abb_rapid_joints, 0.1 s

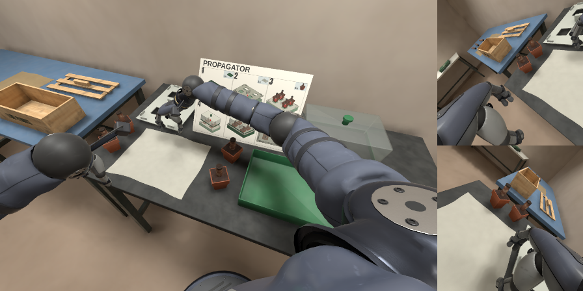R joints 62 28 -59 67 71 -58 -15, 679 -128 79, 0 3 -100, 72 70 2, 61, tips 15 9 124, 24 86 126, 6 85 125, -10 41 66, -21 39 60. L joints 73 34 -76 120 41 -106 94, 506 111 163, 2 0 -100, -94 -33 -2, 56, tips 15 -13 125, 23 -84 126, 6 -83 125, -10 -40 65, -21 -39 59. Torso joints 683. Base. Head -29 49. Camera 119 -37 592, 58 -31 -75, -48 -88 0
T_ROB_R: MoveAbsJ [62.0,27.7,-58.6,67.3,71.1,-58.2,-15.0], vmax, fine, tool0;
T_ROB_R: g_MoveTo 61.3;
T_ROB_R: Set_thumb [15.1,9.0,124.4];
T_ROB_R: Set_index [23.6,85.5,125.6];
T_ROB_R: Set_middle [6.0,85.0,125.3];
T_ROB_R: Set_ring [-10.0,40.7,66.1];
T_ROB_R: Set_little [-21.3,39.3,59.6];
T_ROB_L: MoveAbsJ [72.6,33.9,-76.1,120.0,40.7,-105.5,93.7], vmax, fine, tool0;
T_ROB_L: g_MoveTo 55.9;
T_ROB_L: Set_thumb [15.3,-12.7,124.7];
T_ROB_L: Set_index [23.4,-84.1,125.6];
T_ROB_L: Set_middle [6.3,-83.3,125.3];
T_ROB_L: Set_ring [-9.8,-40.5,65.3];
T_ROB_L: Set_little [-21.0,-39.3,59.2];
Set_torso [683.3];
Set_base [0.0,0.0,0.0];
Set_head [-28.5,49.0];

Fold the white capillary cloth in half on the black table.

T_ROB_R: MoveAbsJ [61.1,26.7,-58.0,63.1,74.6,-56.8,-23.5], vmax, fine, tool0;
T_ROB_R: g_MoveTo 62.4;
T_ROB_R: Set_thumb [15.3,8.1,124.4];
T_ROB_R: Set_middle [6.0,85.3,125.3];
T_ROB_R: Set_ring [-10.0,40.9,66.2];
T_ROB_R: Set_little [-21.5,39.3,59.7];
T_ROB_L: MoveAbsJ [70.3,26.8,-79.4,112.1,35.5,-105.1,97.8], vmax, fine, tool0;
T_ROB_L: g_MoveTo 61.2;
T_ROB_L: Set_thumb [15.4,-8.1,124.6];
T_ROB_L: Set_index [23.3,-85.8,125.6];
T_ROB_L: Set_middle [6.0,-86.2,125.1];
T_ROB_L: Set_ring [-9.9,-40.3,66.0];
T_ROB_L: Set_little [-21.1,-39.3,59.9];
Set_head [-28.4,48.9];
